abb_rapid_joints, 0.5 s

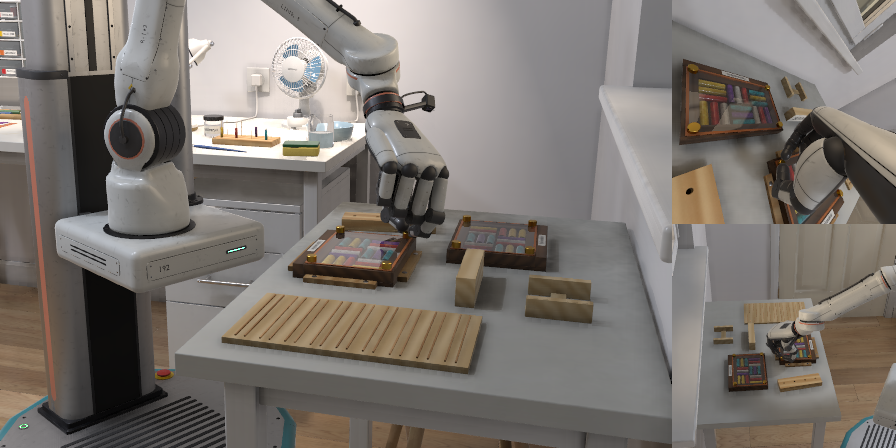R joints -25 6 119 -60 46 60, 579 135 25, -4 -13 -99, 96 -27 0, 1, tips 23 48 154, 26 77 156, 9 64 89, -14 61 80, -31 59 73. Torso joints 313. Base. Camera 1339 -788 377, -68 68 -27, 71 71 1
MoveAbsJ [-24.9,6.1,119.0,-59.8,46.0,59.8], vmax, fine, tool0;
g_MoveTo 1.2;
Set_thumb [23.3,48.3,153.7];
Set_index [26.3,77.4,155.7];
Set_middle [9.1,64.2,89.3];
Set_ring [-14.3,60.6,79.6];
Set_little [-31.3,59.1,72.6];
Set_torso [312.8];
Set_base [0.0,0.0,0.0];

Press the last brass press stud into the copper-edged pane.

MoveAbsJ [-25.3,-0.2,115.6,-55.2,54.5,47.8], vmax, fine, tool0;
g_MoveTo 25.7;
Set_thumb [21.7,30.1,158.4];
Set_index [23.2,99.4,157.2];
Set_middle [9.1,61.2,102.1];
Set_ring [-14.2,57.9,88.0];
Set_little [-30.5,56.2,80.2];
